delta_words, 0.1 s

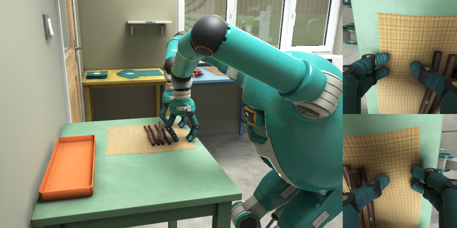R 13 403 1147, 3 100 1, 98 -3 21, 30, tips 0 -24 145, 12 23 146, -12 23 146. L 39 403 1005, 2 100 1, -98 3 -21, 30, tips 0 24 144, 12 -23 146, -12 -23 146. Base. Camera 1220, 0 30 95, 100 0 0

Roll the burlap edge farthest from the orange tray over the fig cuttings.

R right 1 down 3 away 1 tipright 1 close 5t500502501i500496500m500496500 L right 1 down 5 tipright 1 close 5t500498501i500504500m500503500 B500500500
